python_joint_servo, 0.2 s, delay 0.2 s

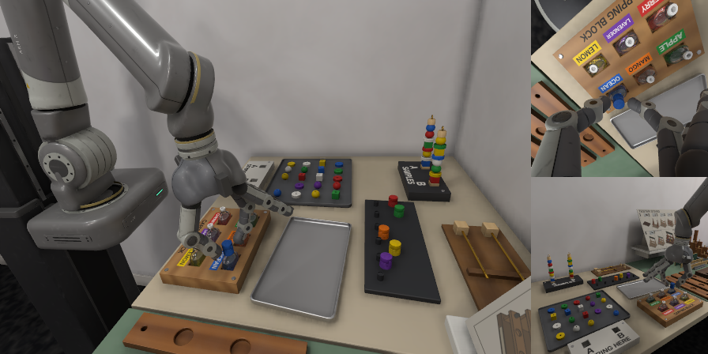R joints -2 4 -25 128 -7 55 -90, 431 -131 76, 5 5 -100, 68 73 7, 27, tips 0 -26 175, 30 124 157, 0 24 178, -30 123 158. Torso joints 610. Base. Camera 606 -521 391, -20 88 -43, 98 17 -11
arm.servo_j([-0.043, 0.070, -0.444, 2.232, -0.122, 0.960, -1.567])
arm.gripper.move(0.027)
arm.move_thumb(0.000, -0.026, 0.175)
arm.move_index(0.030, 0.124, 0.157)
arm.move_middle(0.000, 0.024, 0.178)
arm.move_ring(-0.030, 0.123, 0.158)
torso.move(0.610)
base.move(0.000, 0.000, 0.000)

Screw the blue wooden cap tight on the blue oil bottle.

arm.servo_j([-0.041, 0.070, -0.443, 2.231, -0.122, 0.962, -1.573])
arm.gripper.move(0.018)
arm.move_thumb(0.000, -0.022, 0.175)
arm.move_index(0.030, 0.125, 0.157)
arm.move_middle(0.000, 0.018, 0.178)
arm.move_ring(-0.030, 0.125, 0.157)
